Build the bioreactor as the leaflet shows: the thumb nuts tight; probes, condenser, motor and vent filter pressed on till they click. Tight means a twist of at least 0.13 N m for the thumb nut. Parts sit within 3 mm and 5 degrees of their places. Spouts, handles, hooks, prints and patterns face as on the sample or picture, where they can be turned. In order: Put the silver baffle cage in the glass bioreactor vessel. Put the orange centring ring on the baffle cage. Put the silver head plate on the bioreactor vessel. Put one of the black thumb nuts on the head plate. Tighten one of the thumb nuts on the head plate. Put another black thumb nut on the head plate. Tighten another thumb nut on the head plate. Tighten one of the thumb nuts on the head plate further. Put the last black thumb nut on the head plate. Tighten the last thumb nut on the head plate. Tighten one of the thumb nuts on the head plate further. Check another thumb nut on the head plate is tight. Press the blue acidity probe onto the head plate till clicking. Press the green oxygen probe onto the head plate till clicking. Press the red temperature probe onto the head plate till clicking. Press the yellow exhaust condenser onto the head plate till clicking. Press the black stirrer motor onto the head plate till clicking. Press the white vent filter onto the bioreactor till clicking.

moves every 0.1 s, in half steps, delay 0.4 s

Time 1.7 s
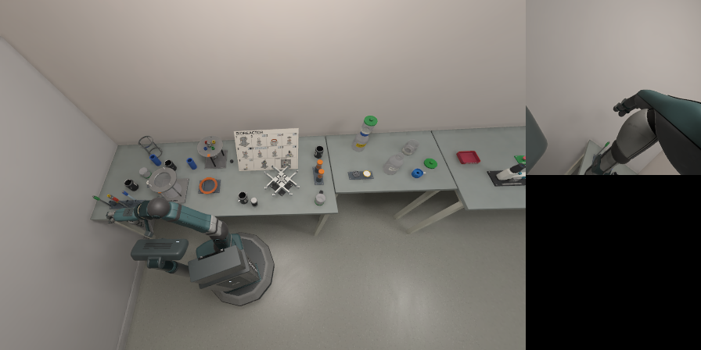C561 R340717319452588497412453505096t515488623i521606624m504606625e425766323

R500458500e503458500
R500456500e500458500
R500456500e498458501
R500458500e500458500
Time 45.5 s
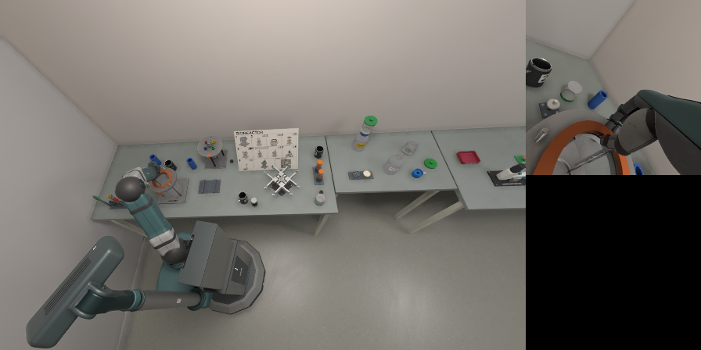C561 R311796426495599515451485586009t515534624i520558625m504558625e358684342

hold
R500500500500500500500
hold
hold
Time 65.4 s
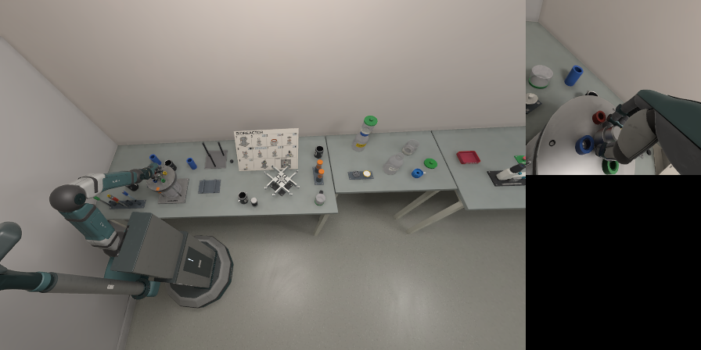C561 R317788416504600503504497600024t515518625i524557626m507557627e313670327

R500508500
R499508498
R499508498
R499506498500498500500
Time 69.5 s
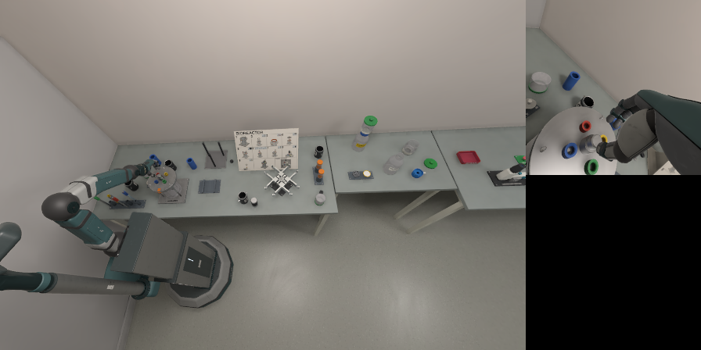C561 R317778416505600503503497600036t515521624i524572625m506573625e312669319

Rt500490498m501498485
Rm500499494
Rm500500496
B498500498
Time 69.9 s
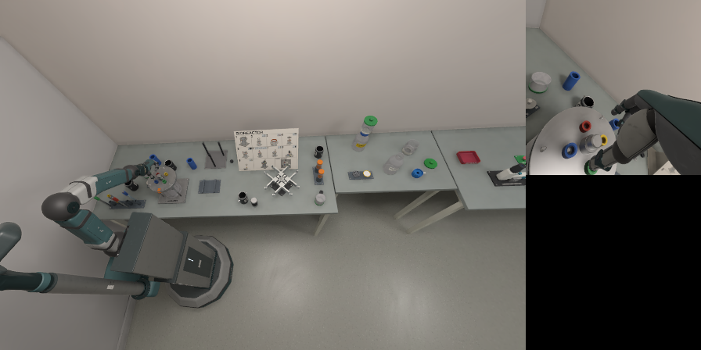C561 R317778416505600503503497600060t515498625i520600626m505545591e312669319

B492500492
B481500481
R506500500 B470501468
B459502456
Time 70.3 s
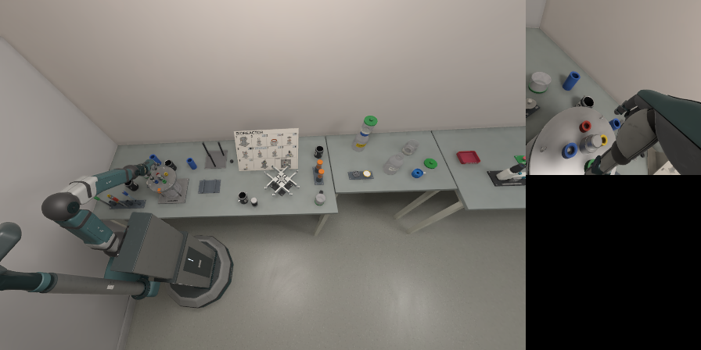C561 R317778416505600503503497600069t515488623i516602625m506543575e312669319

B450502447
B442503441
B437504435
R502498499 B434504432
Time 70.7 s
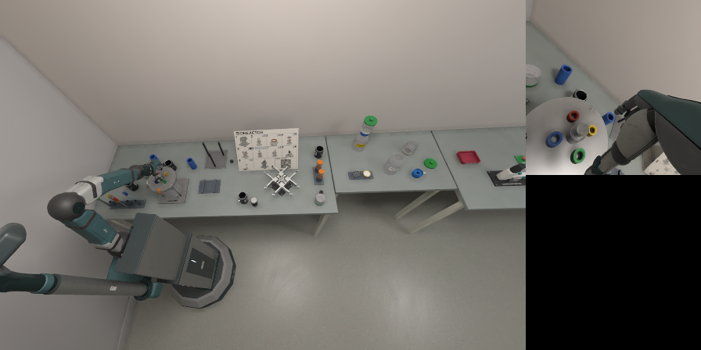C561 R330778415505600502507497600070t515488623i516602625m506544574e320669319

B432504431
B432505431
B434505432
R502500499 B438504438
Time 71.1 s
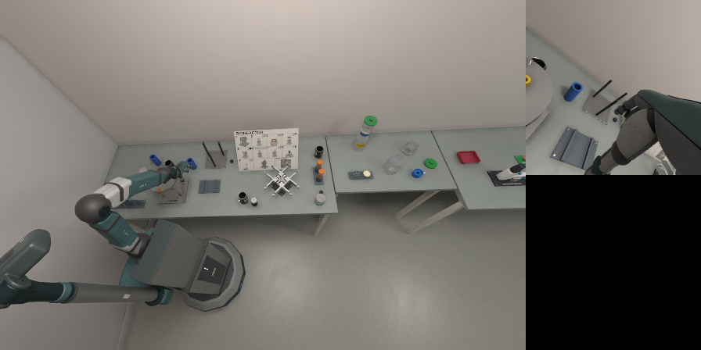C561 R373778409505600501525497597070t515488623i516602625m506544574e346669316

B445503446
R497500500 B452503453
B461502461
B472501473
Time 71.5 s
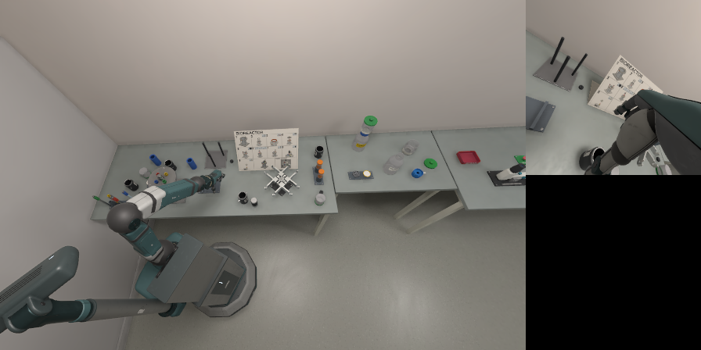C561 R416778395505600500542497591070t515488623i516602625m506544574e376669306

B484501484
R495500504
hold
hold
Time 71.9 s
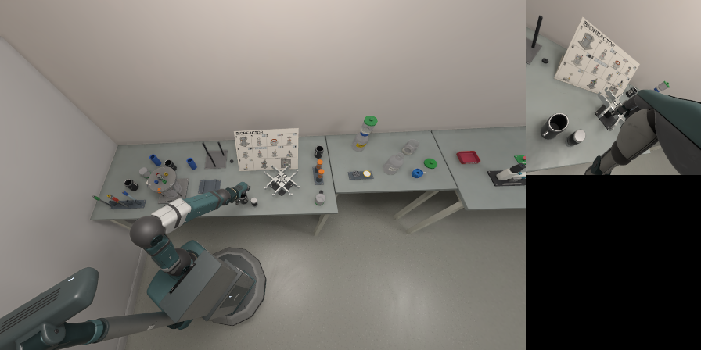C561 R454778374505600500557497582070t515488623i516602625m506544574e397669296

hold
B500500500
hold
hold
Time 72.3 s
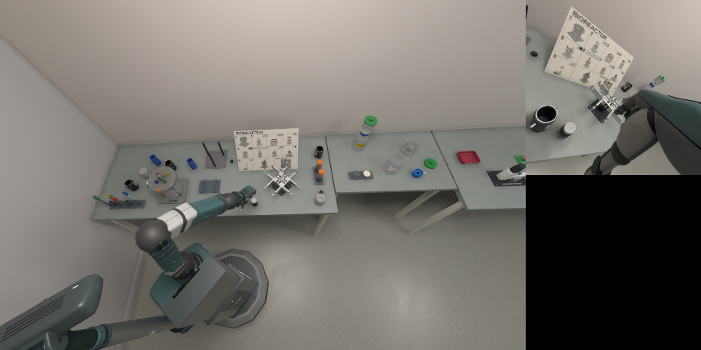C561 R460778370505600500559497581070t515488623i516602625m506544574e401669293

hold
hold
hold
hold
R498498501t500502501i499499500
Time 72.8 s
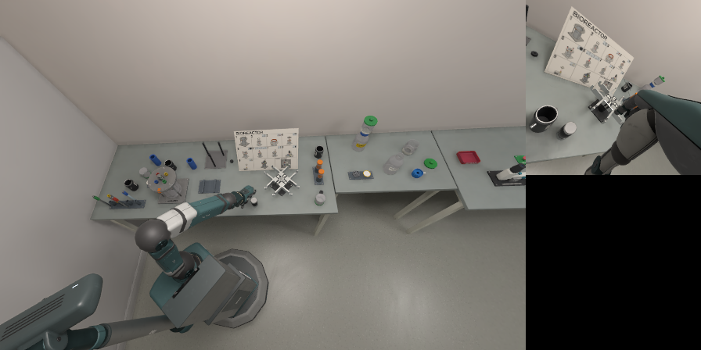C561 R460778370505600500559497581070t515488623i516602625m506544574e401669293

R495486510502496496500t500516501i499489500
R490476519503490492500
R481480540505480488500i500492499
R474492559505474485500t500510499i500491499
R467504576506470482500t500512500i500488500
R463512582507468481500t500513500i500487500
R453520577509468479500t500512500i500488500
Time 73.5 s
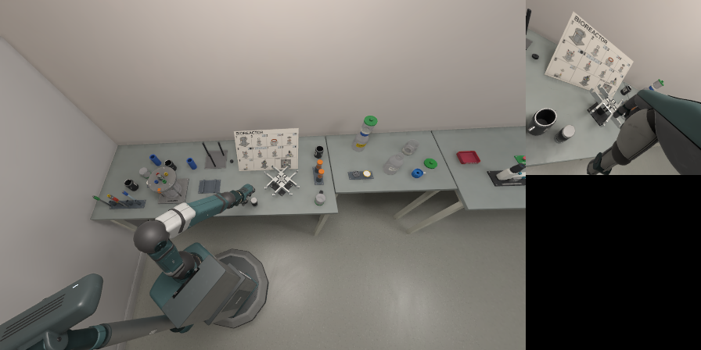C561 R459776372507600501557495582057t515497625i515594626m506544574e399668292

R445528571510468481500t500510500i500495500
R443532575511468480500i500495500
R447536580513470478500t500501500i500496500
R448540584513470478500t500498500i500499500
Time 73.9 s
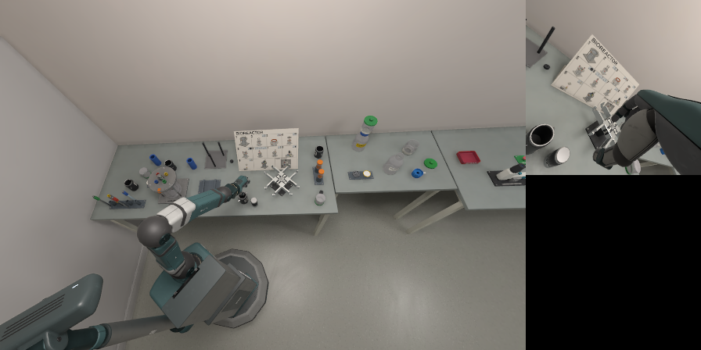C561 R453775386520598508536485592033t515513624i515579625m506544574e401669298

R448542587513470475500t501504499i501494499m500500499
R448546590512472477500t500502500i500499500m500500501
R448550590507472478500t501506499i501493499m500500499
R449552591502474480500t501512497i501488497m500500497
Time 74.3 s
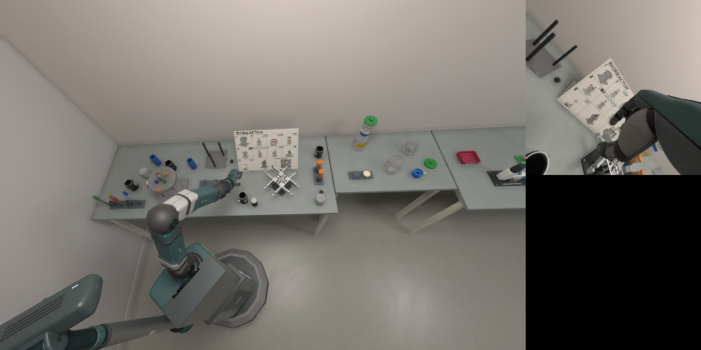C561 R443781402532593521512475596021t515522624i515572625m506544574e404673310

R449552591494474481500t500502500i500498500m500501500
R449554591490476482500t499496501i499505501m500500502
R448556590488476484500m500500502
R449558588487476485500m500500501
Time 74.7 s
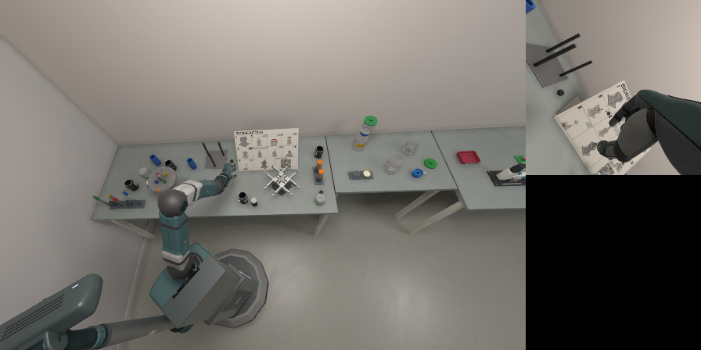C561 R434791421541585534487468594017t516524624i516569625m506543574e405682327

R451560587486476483500
R452564586488476484500i500501500
R454570582488478484500
R461572571490480485500
